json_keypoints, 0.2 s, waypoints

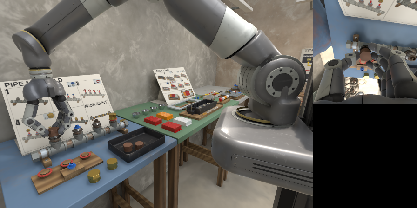R 684 221 966, 0 0 -100, -19 -98 0, 29, tips 0 -25 176, 30 18 176, 0 27 179, -30 15 176. Base. Camera 119 510 1199, 45 -85 -27, -88 -47 -1
{"arm": {"points": [684.5, 221.3, 1086.3, 688.9, 244.8, 966.2, 679.7, 197.0, 966.4], "thumb": [0.0, -25.3, 175.5], "index": [30.3, 18.0, 176.4], "middle": [0.0, 26.7, 178.6], "ring": [-30.3, 15.4, 176.1]}, "base": [0.0, 0.0, 0.000]}

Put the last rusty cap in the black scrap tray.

{"arm": {"points": [684.3, 218.5, 1086.1, 679.6, 234.3, 966.1, 689.1, 201.7, 966.2], "thumb": [0.0, -12.6, 171.5], "index": [30.3, 17.3, 176.4], "middle": [0.0, 15.7, 176.0], "ring": [-30.3, 14.8, 176.1]}, "base": [0.1, 0.0, 0.000]}
